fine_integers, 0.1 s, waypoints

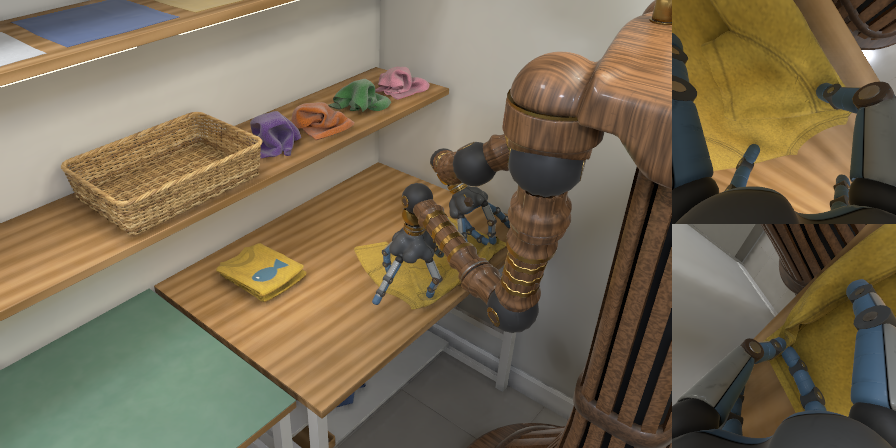R 496 -322 29, -67 -1 -74, 74 1 -67, 0, tips 0 -9 180, 116 0 177, 0 9 179, -116 0 177. L 552 -3 23, 5 0 -100, -100 -1 -5, 125, tips 0 72 179, 146 0 158, 0 -72 179, -146 0 157. Base. Camera -354 1166 1196, 60 -58 -55, -71 -70 -3
49559,-32210,2882,-17809,-18092,6996,0,0,-886,17989,11578,2,17736,-3,904,17854,-11581,2,17666,55163,-257,2327,-22114,21818,-452,12495,0,7241,17896,14598,3,15752,-3,-7213,17892,-14603,2,15734,0,0,0

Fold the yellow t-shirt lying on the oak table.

49741,-32200,3073,-17863,-18162,6919,0,0,-590,17290,13578,2,16536,-3,100,16955,-13281,3,16766,55119,-227,2080,-22055,21775,-549,12661,0,7421,17867,14623,4,15792,-3,-7192,17903,-14610,2,15726,-31,-30,3
